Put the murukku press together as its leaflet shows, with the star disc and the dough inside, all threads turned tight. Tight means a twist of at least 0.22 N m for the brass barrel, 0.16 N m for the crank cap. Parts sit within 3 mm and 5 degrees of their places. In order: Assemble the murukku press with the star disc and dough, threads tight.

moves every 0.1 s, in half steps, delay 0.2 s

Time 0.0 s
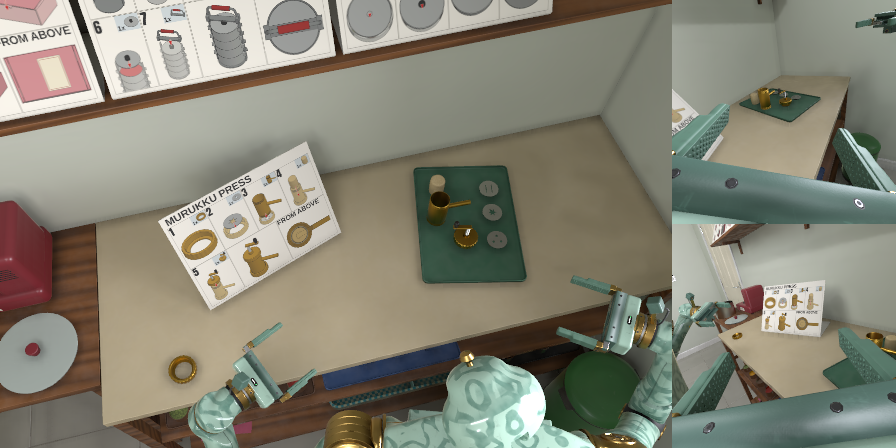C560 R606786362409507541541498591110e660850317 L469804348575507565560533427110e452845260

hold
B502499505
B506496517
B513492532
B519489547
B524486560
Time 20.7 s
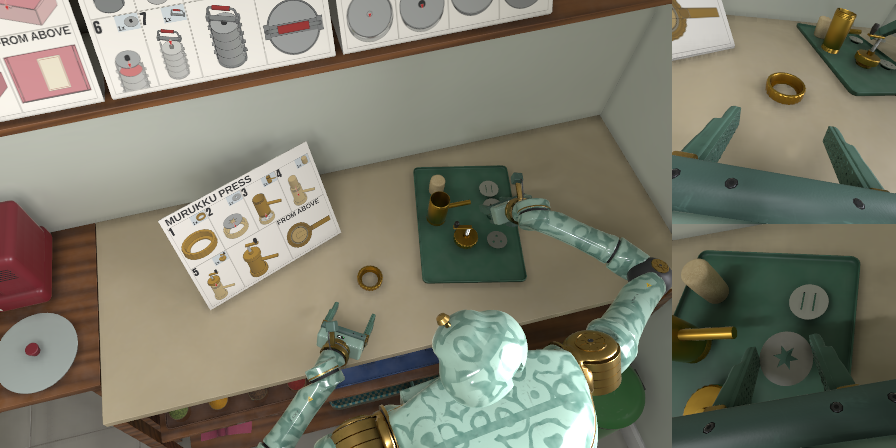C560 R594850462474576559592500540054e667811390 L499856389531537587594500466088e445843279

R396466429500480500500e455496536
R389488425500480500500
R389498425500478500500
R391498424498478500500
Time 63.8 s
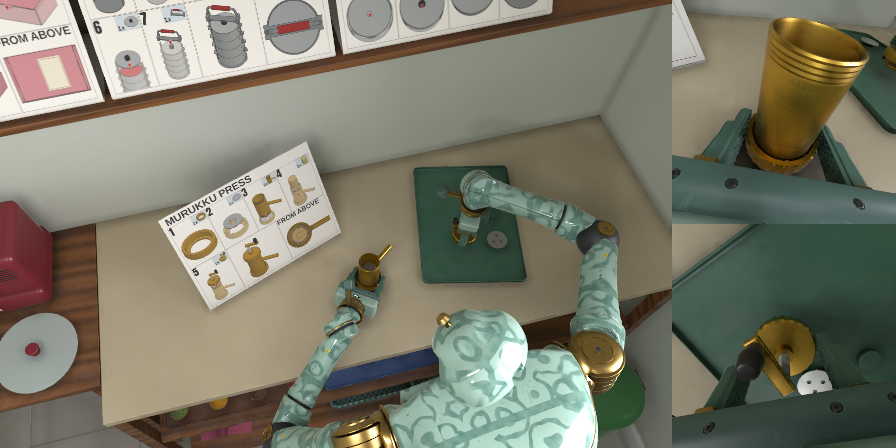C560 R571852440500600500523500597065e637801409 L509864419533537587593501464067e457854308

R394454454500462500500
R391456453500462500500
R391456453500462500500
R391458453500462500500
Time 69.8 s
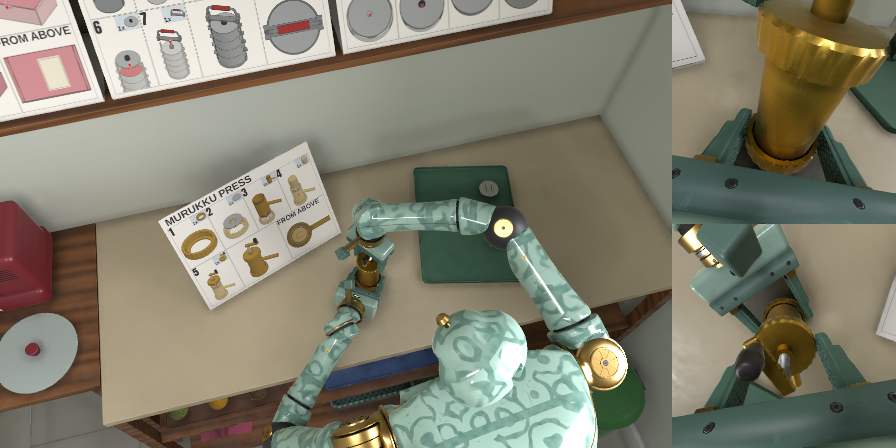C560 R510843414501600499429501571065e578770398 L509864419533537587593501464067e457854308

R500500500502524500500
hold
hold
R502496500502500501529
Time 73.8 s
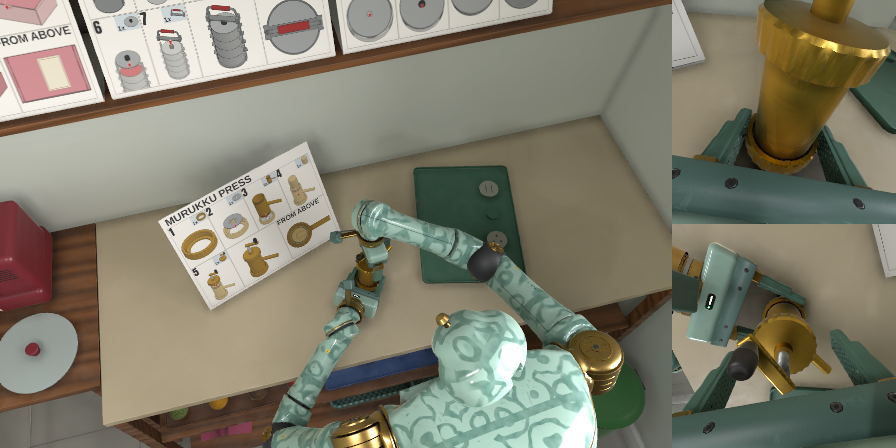C560 R510843414500600499459501591094e576811398 L509864419533537587593501464067e457855308

hold
hold
hold
R498498499500500500460
R495496497502500500460
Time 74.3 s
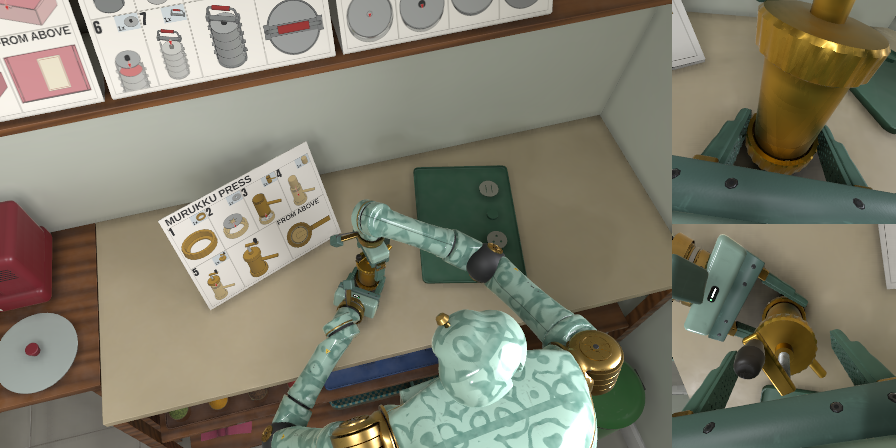C560 R510843414500600499458501591094e576811398 L509864419533537587593501464067e457854308

R495496497502500501477
R498498499500502502500
R501498498500500500500 L501498498500500500500
R501498498
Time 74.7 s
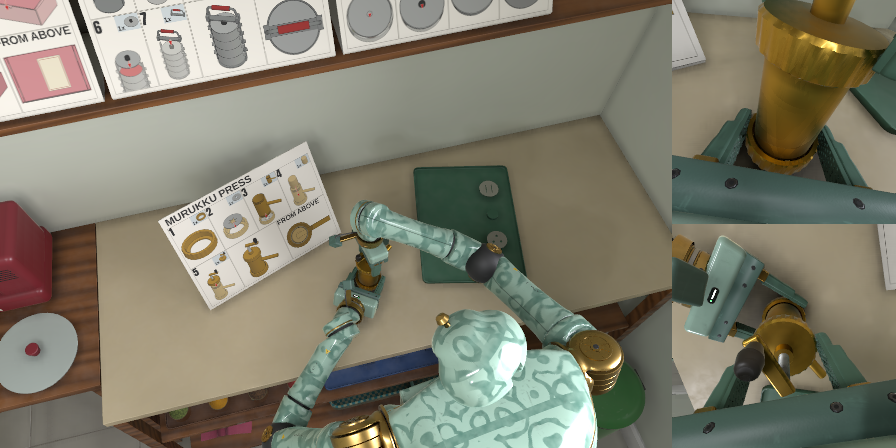C560 R509843414500600500459500591065e576811398 L509864419533537587593501464067e457855307

hold
hold
hold
R500498498500544502500e505482511
R498496499500588502500 L500498500
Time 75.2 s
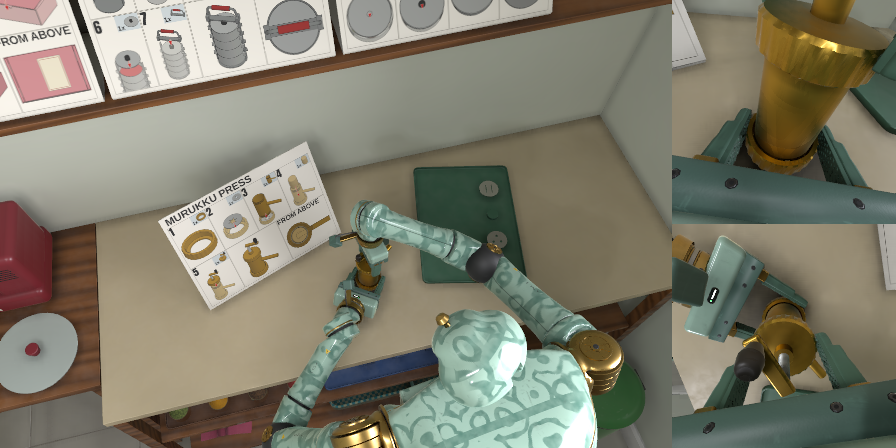C560 R509843414501600500458500591065e576811398 L509864419533537587593501464067e457855307

R498496499500608502500
R498496499500608502500
R498496499500608502500
R500496498500608502500
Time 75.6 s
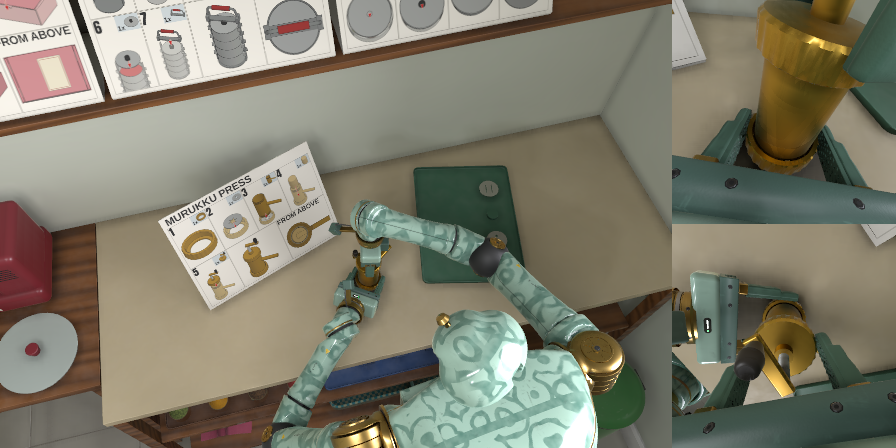C560 R509843414500600500518500598065e578805401 L509864419533537587593500464067e457854307

R500496498500608502500
R500496498499608502500
R498496500498608500500
R498496499499610502500
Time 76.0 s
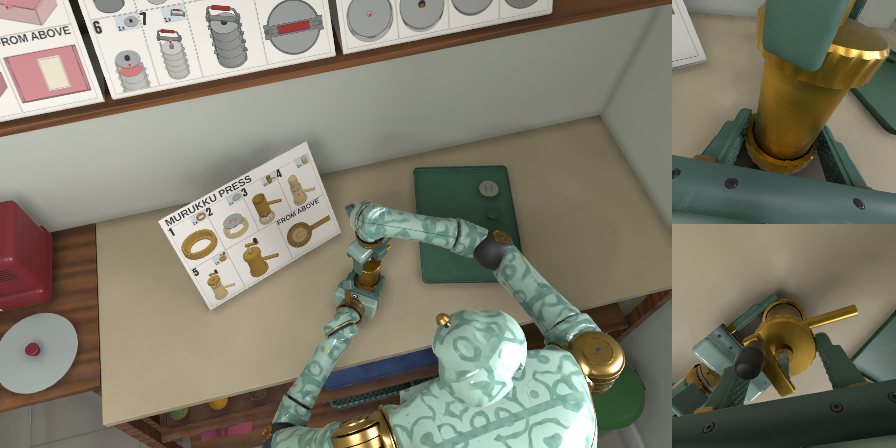C560 R509843414500600501577500564065e579801402 L509864419533537587593501464067e457854308

R500494498500608502500
R500494498500608502500
R500494500499608502500 L501498498
R500494500499610504500
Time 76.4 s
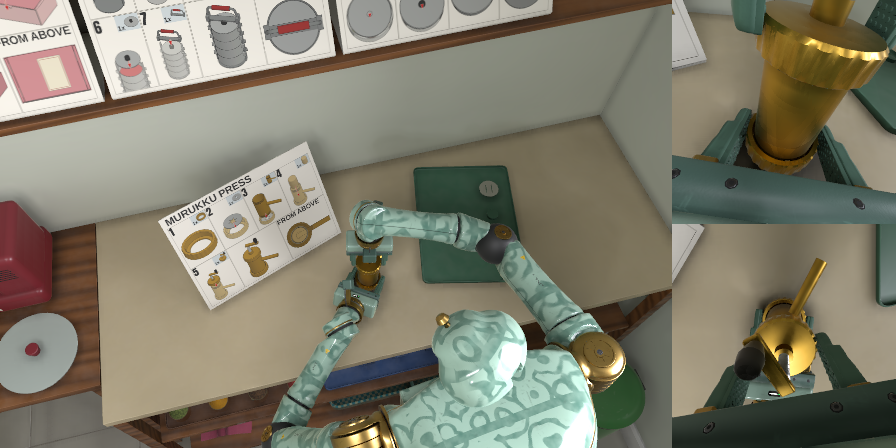C560 R509844414501600501598499482065e580794403 L509864419533537587593501464067e457854308

R500494500500608502500
R500494498500608502500
R500494498500608502500
R500494498500610502500
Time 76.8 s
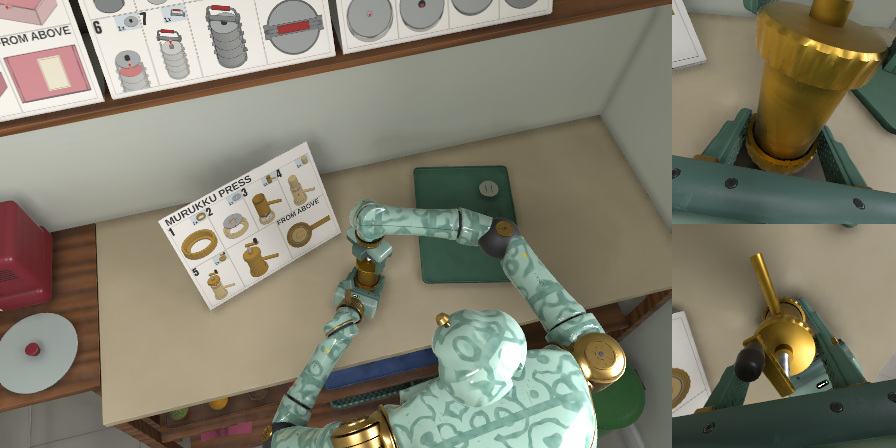C560 R509844414501600500556499417065e581789403 L509864419533537587593501464067e457855307

R500494498500608502500
R500494498500608502500
R500494498499608502500
R500494498499610502500
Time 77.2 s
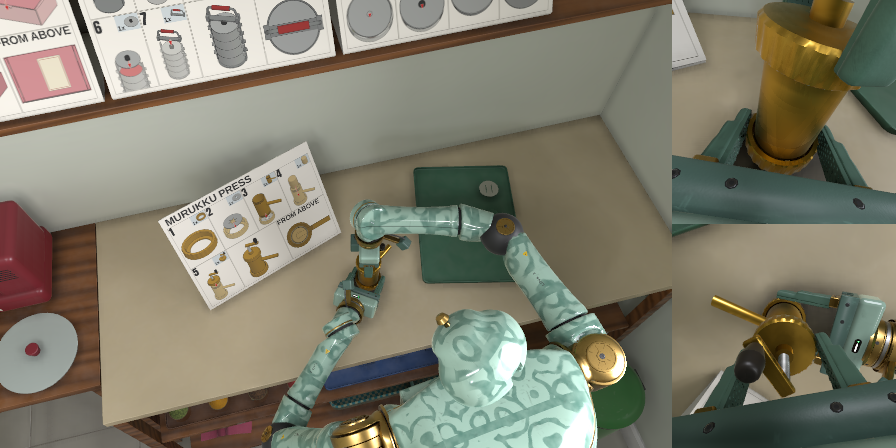C560 R509844414500600501480501402065e581783403 L509864419533537587593500464067e457855307

R500494498499608502500
R497494497499608502500
R497492497499608502500
R497492497499608504500
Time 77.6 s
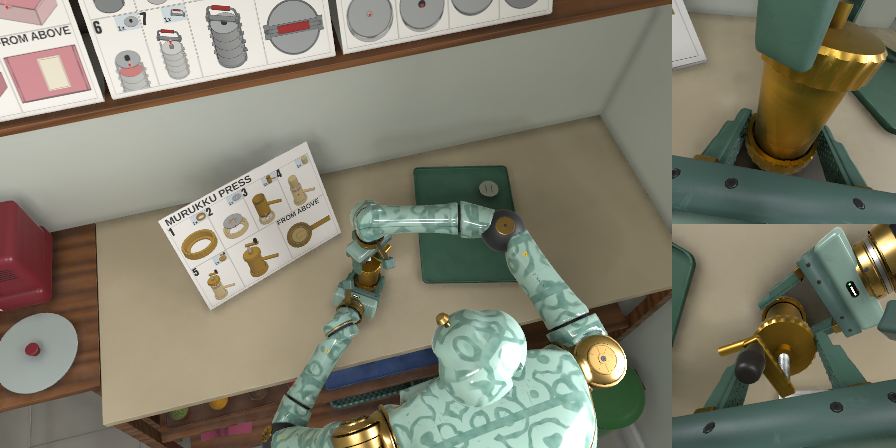C560 R509844414501600501422501438065e580779402 L509864419533537587593501464067e457854307

R497492497499608504500
R498492499499604504500
R497492497499584504500
R498492499499562504500
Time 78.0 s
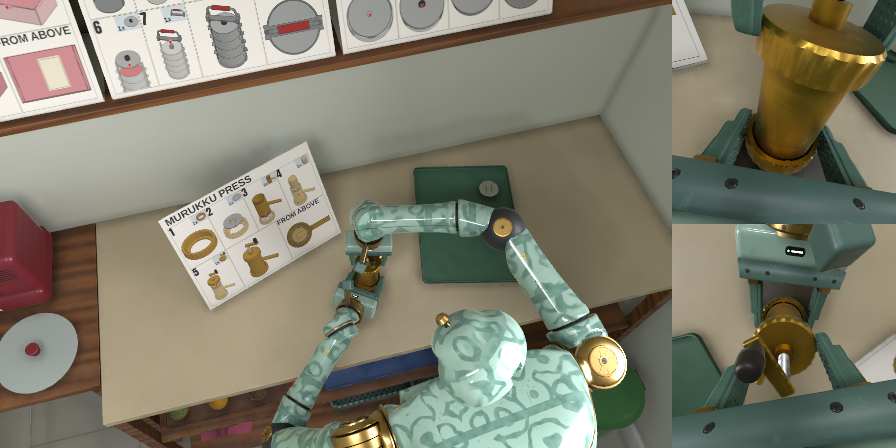C560 R509844414502600501401502512065e578774399 L508864419533537587593501464067e457855307

R498492499501550504500
R498492499501548504500
R497492497501546504500
R498492499501546504500
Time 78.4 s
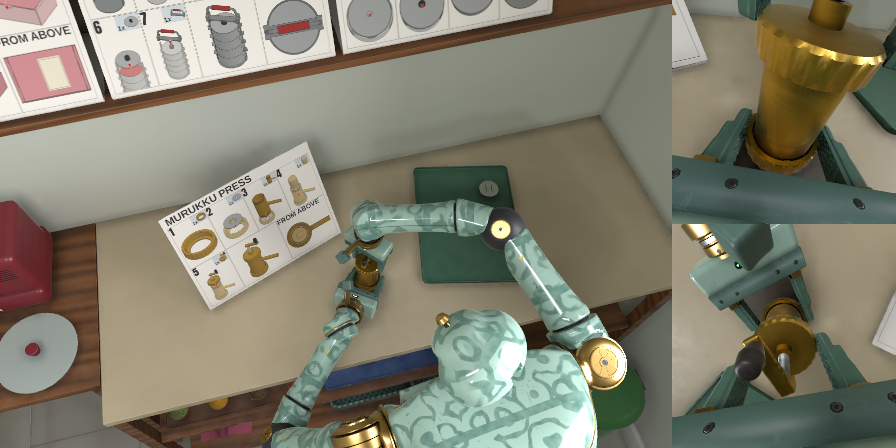C560 R509844414502600500422501562065e577770397 L508864419533536587593500464067e457854307

R498492499501548504500
R498492499501546504500
R498492499500530502500
R501498498500494500500 L501498498500500500500
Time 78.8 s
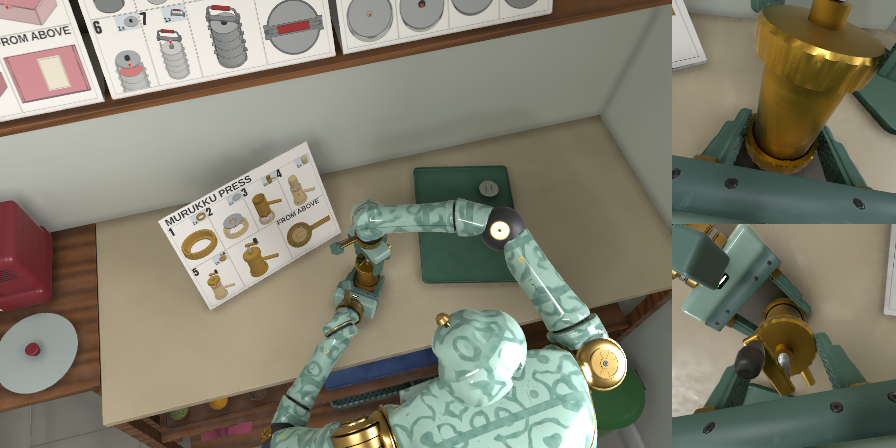C560 R509844414501600500447501585065e577768396 L508864419534536587593500463067e456854307

hold
L502498500
hold
hold
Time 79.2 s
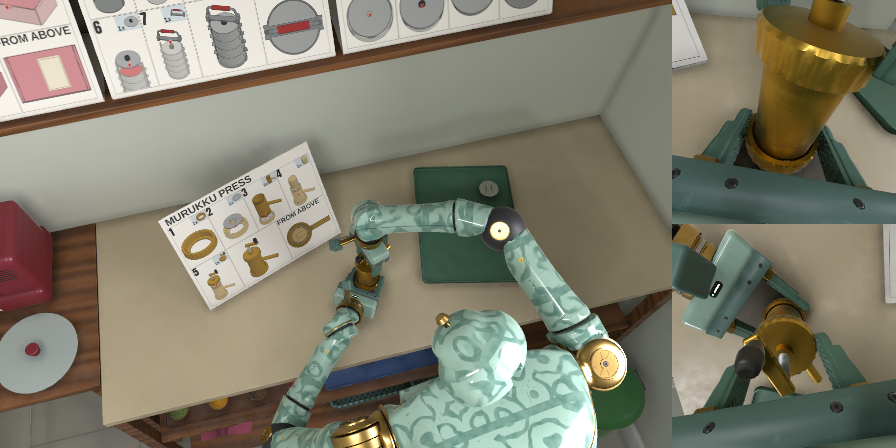C560 R509844414501600500449501586065e577768396 L508864419533536587593500464067e457854307

R500496498500508502500
R498494500500516502500
R498492500500516502500
hold
hold
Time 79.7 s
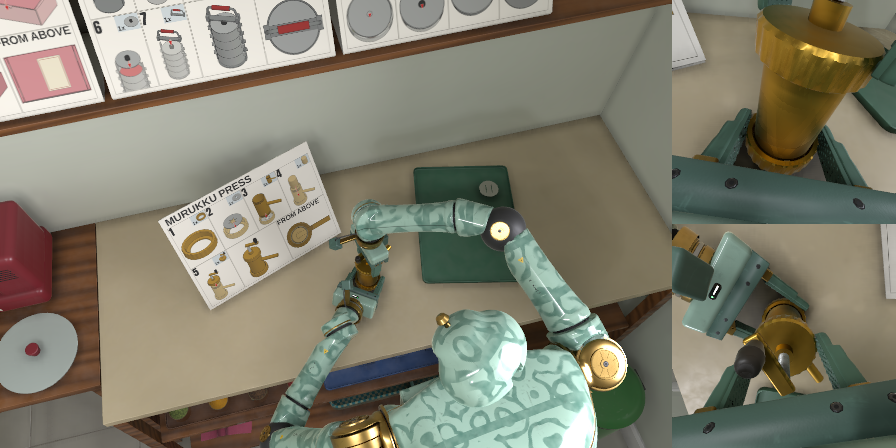C560 R509844414501600500455501589065e576768396 L508864419535536586593500463067e456854307

hold
R500492498500502502529 L501498498500498500523
hold
hold
hold
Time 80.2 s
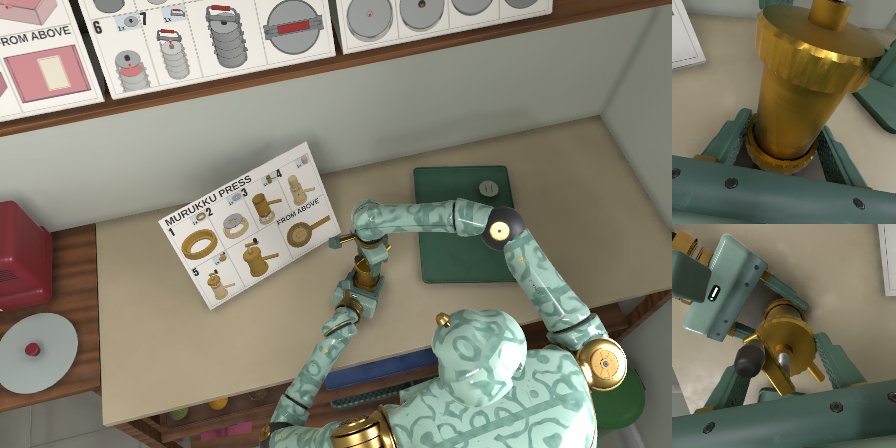C560 R509844414500600500456500590086e577767396 L508864419535536587593500463082e456854307

R500488500502500500500 L495494487
R500464500502496501500 L487482462500498500500
R500430498508484508500 L479470439
R498400500519468518500 L471464425500498500500
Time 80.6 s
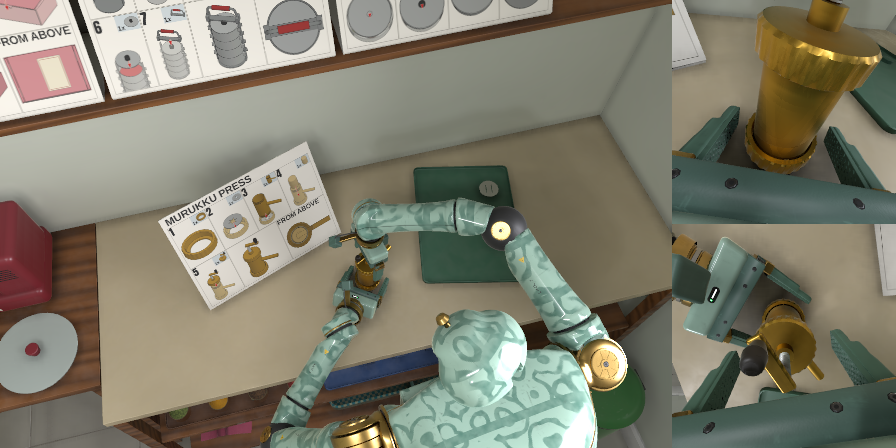C560 R509842414500600501456499590094e577765396 L508863417534536587593500464090e455853304

R509396494529454526500 L473464426
R530412478536444530500 L478468437e470470444
R541436467535448526500 L486478458e480478462
R539460468527462518500 L493490481e490490484
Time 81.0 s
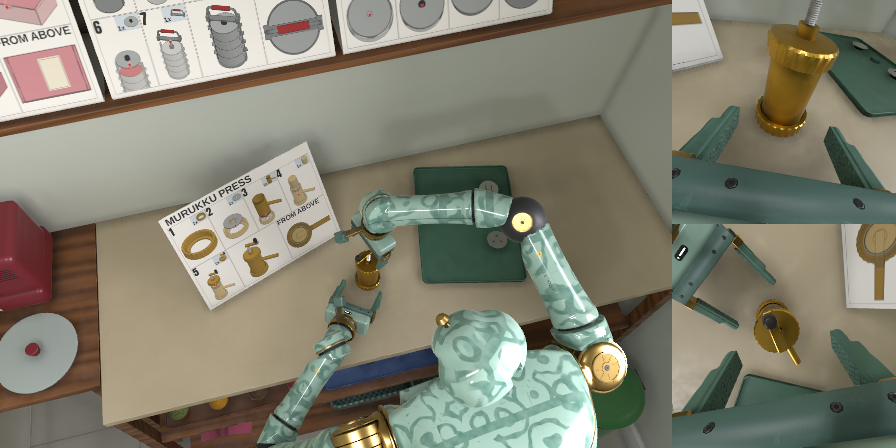C560 R510823414483598514436479574094e593751396 L502856402533536587594500465090e447847291

R526482479516478508500e548478494 Le497498497
hold
R503498497 L500498500
R501500498500500500500
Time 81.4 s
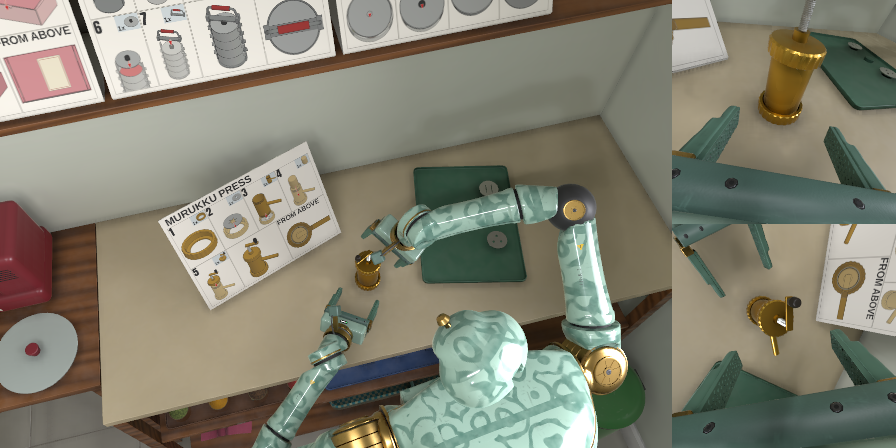C560 R517815409467591525424459551094e605746395 L501855398533536587594500465090e446846289

hold
hold
hold
hold
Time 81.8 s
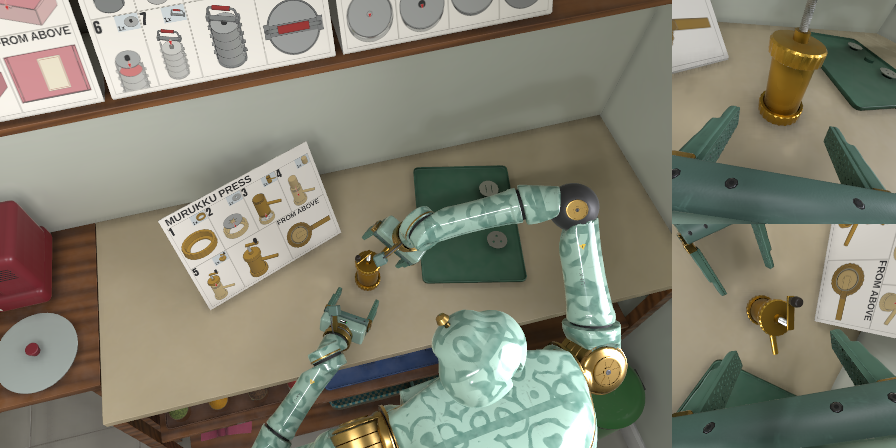C560 R517815408467591525424459551094e605746395 L501855398533536587594500465090e446846289

hold
hold
hold
hold
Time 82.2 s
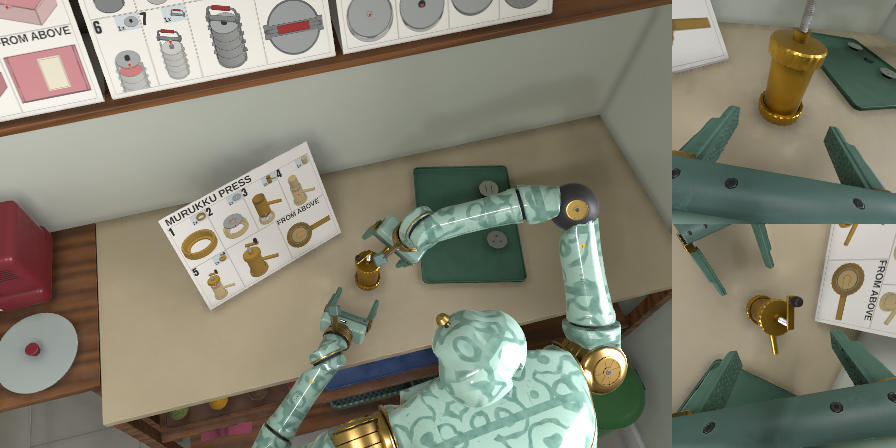C560 R517815408467591524424459551094e605746395 L501855398533536587594500465090e446846289

hold
hold
hold
hold
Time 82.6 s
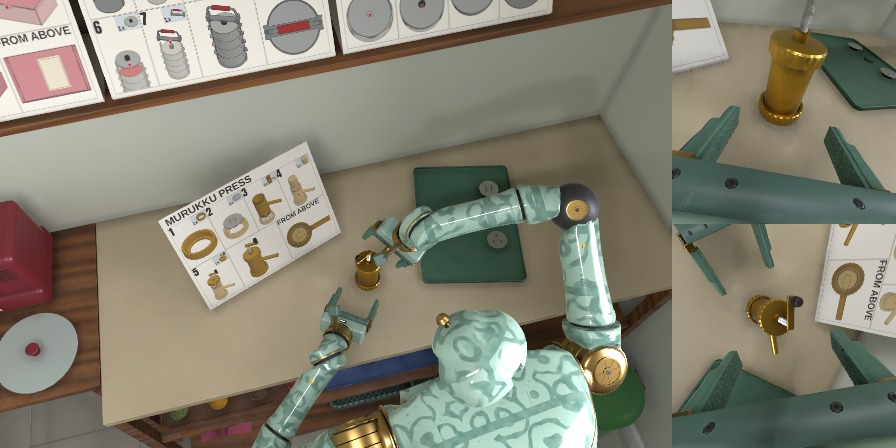C560 R517815408467591524424459551094e605746395 L501855398533536587594500465090e446846289

done
